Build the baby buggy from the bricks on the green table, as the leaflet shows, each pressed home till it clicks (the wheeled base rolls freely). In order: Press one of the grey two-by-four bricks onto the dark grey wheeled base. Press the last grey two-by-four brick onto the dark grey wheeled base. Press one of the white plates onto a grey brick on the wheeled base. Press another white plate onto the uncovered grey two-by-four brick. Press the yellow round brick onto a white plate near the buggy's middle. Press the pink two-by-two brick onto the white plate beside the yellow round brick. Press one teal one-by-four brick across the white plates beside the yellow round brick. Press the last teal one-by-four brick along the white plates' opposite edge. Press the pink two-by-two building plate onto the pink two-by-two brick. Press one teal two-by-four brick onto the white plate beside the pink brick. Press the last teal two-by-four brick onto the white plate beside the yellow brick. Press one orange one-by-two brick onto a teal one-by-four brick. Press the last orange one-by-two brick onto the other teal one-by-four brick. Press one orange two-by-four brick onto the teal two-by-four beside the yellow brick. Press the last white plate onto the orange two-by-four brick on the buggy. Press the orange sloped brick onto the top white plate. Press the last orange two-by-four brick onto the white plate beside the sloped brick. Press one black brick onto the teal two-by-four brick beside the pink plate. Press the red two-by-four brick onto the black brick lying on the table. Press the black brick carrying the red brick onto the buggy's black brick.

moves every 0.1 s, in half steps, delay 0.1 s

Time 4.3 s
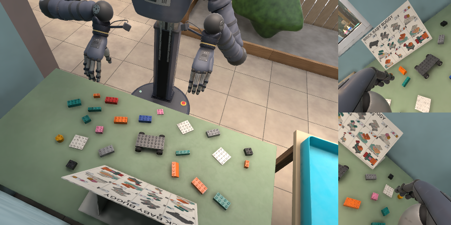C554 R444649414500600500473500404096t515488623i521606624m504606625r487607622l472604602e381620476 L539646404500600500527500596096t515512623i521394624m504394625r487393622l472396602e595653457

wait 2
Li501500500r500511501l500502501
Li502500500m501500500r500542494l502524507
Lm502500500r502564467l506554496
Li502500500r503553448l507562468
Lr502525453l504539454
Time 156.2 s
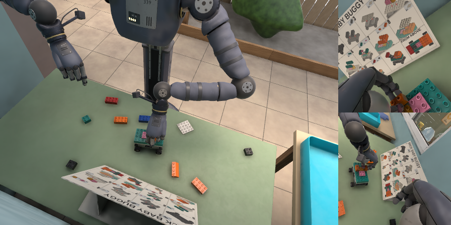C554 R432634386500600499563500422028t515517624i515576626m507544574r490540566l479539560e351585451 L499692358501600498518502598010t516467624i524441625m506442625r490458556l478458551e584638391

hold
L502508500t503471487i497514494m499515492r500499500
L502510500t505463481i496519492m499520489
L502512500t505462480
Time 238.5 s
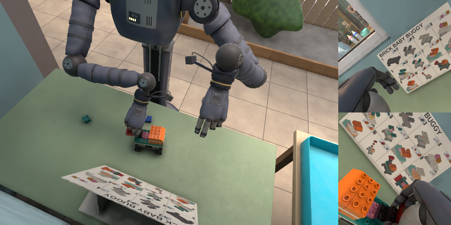C554 R482688365485599502483499401016t515524624i515564625m507545563r490543556l478542551e417645414 L539633342500600500527500596044t515483624i523424625m506424625r490460566l478461560e597635403

R500494500t500498500i500503500
R500488500t500497500i500503500
R502480502t500494500i500509500m500499503r500499502l500499501
R504474501t500486500i500517500m500499506r500496503l500500503
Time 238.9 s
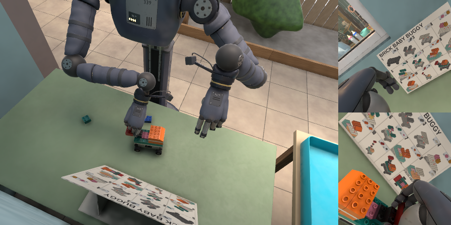C554 R482687365484599502483499401020t515521624i515567626m507545563r490543556l478542551e416644413 L539634342500600500527500596044t515483624i523424625m506424625r490460566l478461560e597635403

R506472499t500484500i500520500r500499505l500499504
R504482499t500488500m499500506r500499503l501497504
Rt500495500m499500505r500501505l501498505
R500498500m500499505r500499505
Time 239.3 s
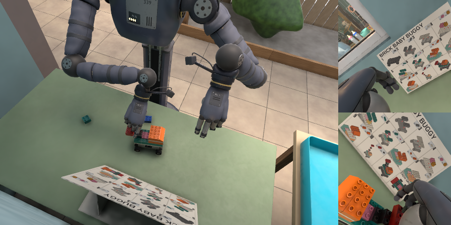C554 R483682365484599502483499401043t515507625i515585626m507544568r490541560l478541554e417643411 L539634342500600500527500596044t515483624i523424625m506424625r490460566l478461560e597635403

hold
R500500500r500500502l500500502
Rr500500501
Rr500500501e496488490
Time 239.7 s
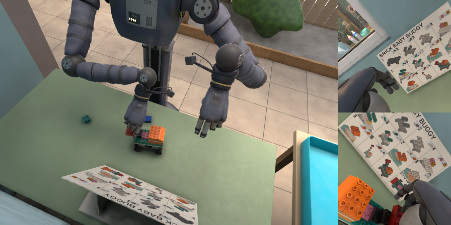C554 R483682365484599502483499401047t515504625i515589626m507543574r490540565l478539559e417643411 L539634342500600500527500596044t515483624i523424625m506424625r490460566l478461560e597635403

Re490472477
Re489462469
Re491460471
hold
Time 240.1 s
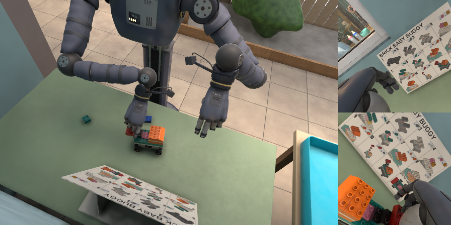C554 R483682365484599502483499401047t515504625i515589626m507543574r490540566l478539560e416638407 L539634342500600500527500596044t515483624i523424625m506424625r490460566l478461560e597635403

hold
hold
hold
R500476500e498486490
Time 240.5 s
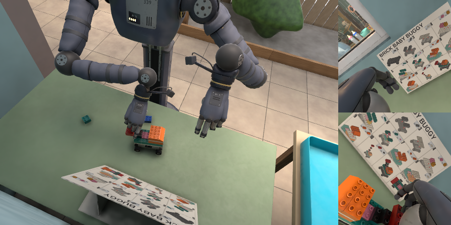C554 R483682365484599502483499401047t515504625i515589626m507543574r490540566l478539560e415635405 L539633342500600500527500596044t515483624i523424625m506424625r490460566l478461560e597635403

R500454500
R500446500
R500452502
R500470500
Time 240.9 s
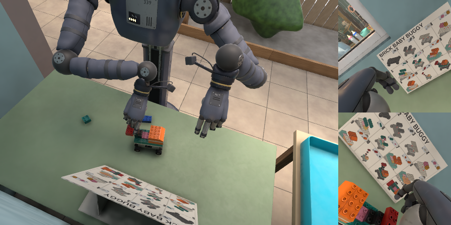C554 R483673365485599502483499401047t515504625i515589626m507543574r490540566l478539560e415632403 L539634342500600500527500596044t515483624i523424625m506424625r490460566l478461560e597635403

R500490500
hold
hold
R500496500 L500496500
R500482500e498480498 L500482500e500482502
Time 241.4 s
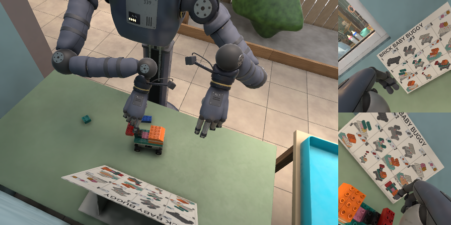C554 R483670365484599502483499401047t515504625i515589626m507543574r490540566l478539560e415631402 L539634342500600500527500596044t515483624i523424625m506424625r490460566l478461560e597635403

R500464500e498460498 L500464500e500464502
R498452500e498452498 L500452502e500454500
R498452502e500456500 L498452502e500456498
R500456502e500458500 L498456500e500456500
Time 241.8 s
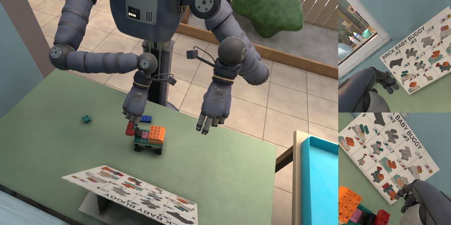C554 R483664365484599502483499401047t515504625i515589626m507543574r490540566l478539560e415624402 L539627342500600500527500596044t515483624i523424625m506424625r490460566l478461560e597628402

R500468500e500462502 L500468500e501464506
hold
hold
hold
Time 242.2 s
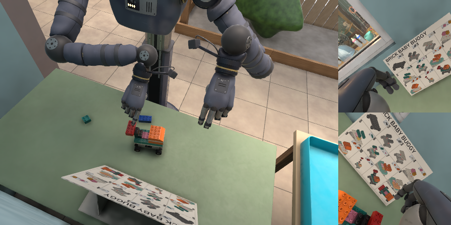C554 R483657365484599502483499401047t515504625i515589626m507543574r490540566l478539560e415617402 L539620342500600500527500596044t515483624i523424625m506424625r490460566l478461560e597621403

hold
hold
hold
hold
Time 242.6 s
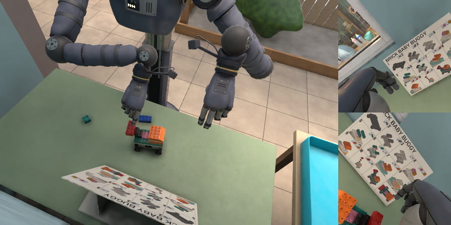C554 R483657365484599502483499401047t515504625i515589626m507543574r490540566l478539560e415617402 L539620342500600500527500596044t515483624i523424625m506424625r490460566l478461560e597621403

hold
hold
hold
hold
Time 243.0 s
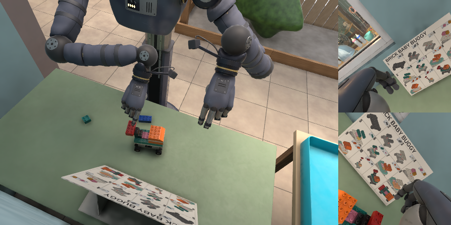C554 R483657365484599502483499401047t515504625i515589626m507543574r490540566l478539560e415617402 L539620342500600500527500596044t515483624i523424625m506424625r490460566l478461560e597621403

hold
